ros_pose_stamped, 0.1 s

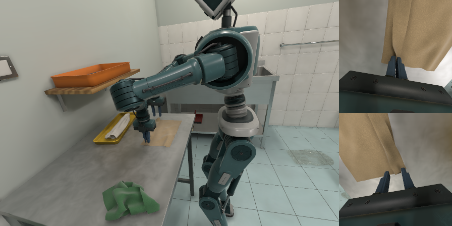R 441 -130 877, 0 1 -100, 100 -2 0, 32. L 419 115 842, 0 0 -100, -100 2 0, 4. Base. Camera 66 767 1330, 28 -86 -42, -96 -26 -10
right_pose: {position: {x: 0.4414, y: -0.1304, z: 0.8773}, orientation: {x: -0.715, y: -0.699, z: -0.004, w: 0.001}}
right_gripper: {position: 0.0319}
left_pose: {position: {x: 0.4190, y: 0.1150, z: 0.8418}, orientation: {x: -0.701, y: 0.714, z: -0.002, w: 0.001}}
left_gripper: {position: 0.0040}
base: {forward: 0.0000, left: 0.0000, turn_left: 0.000}

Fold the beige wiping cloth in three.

right_pose: {position: {x: 0.4415, y: -0.1305, z: 0.8772}, orientation: {x: -0.715, y: -0.699, z: -0.004, w: 0.001}}
left_pose: {position: {x: 0.4190, y: 0.1150, z: 0.8403}, orientation: {x: -0.701, y: 0.713, z: -0.001, w: 0.001}}
left_gripper: {position: 0.0011}
